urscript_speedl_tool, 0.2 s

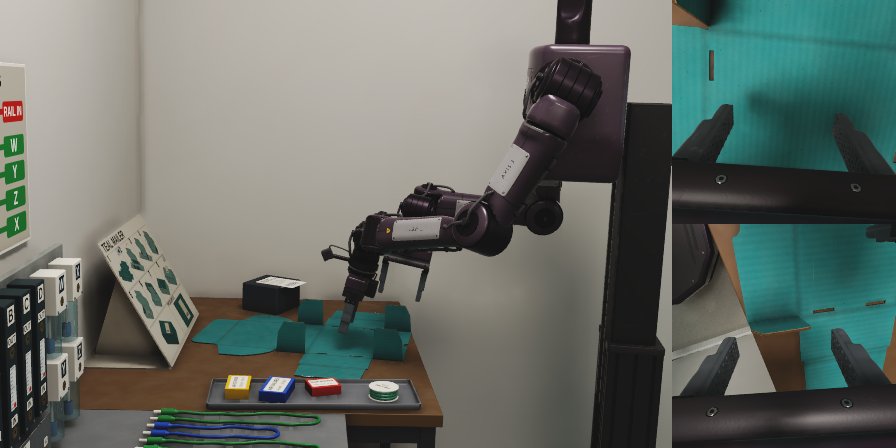R 170 484 1971, -17 98 3, -97 -17 17, 82. L 40 533 1860, -24 97 4, 17 0 99, 88. Base. Camera 589, 0 16 99, 100 -3 0

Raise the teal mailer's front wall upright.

speedl(in_tool([-0.014, -0.003, 0.050, 0.00, 0.00, 0.00]), a=5) # right
rq_move(66) # right
speedl(in_tool([-0.015, 0.009, 0.083, -0.02, -0.13, 0.00]), a=5) # left
rq_move(53) # left
set_base([0.000, 0.000, 0.00])
